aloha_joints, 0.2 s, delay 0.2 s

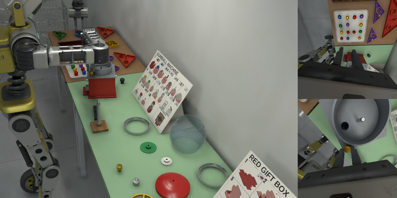R joints 87 8 -93 98 -93 87 22, 368 45 187, 0 0 -100, 93 -37 0, 21. L joints 123 76 -110 110 -78 98 -71, 379 363 307, 0 0 -100, 97 -26 0, 26. Torso joints 472. Base. Camera 30 -1518 1024, 34 77 -54, 92 -38 5
[2.143, 1.318, -1.924, 1.920, -1.370, 1.711, -1.238, 0.24, 1.526, 0.136, -1.623, 1.705, -1.628, 1.518, 0.385, 0.19, 0.472, 0.000, 0.000, 0.000]

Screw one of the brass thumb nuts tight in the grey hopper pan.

[2.143, 1.318, -1.924, 1.920, -1.370, 1.711, -1.238, 0.24, 1.515, 0.135, -1.633, 1.703, -1.640, 1.508, 0.384, 0.29, 0.472, 0.000, 0.000, 0.000]
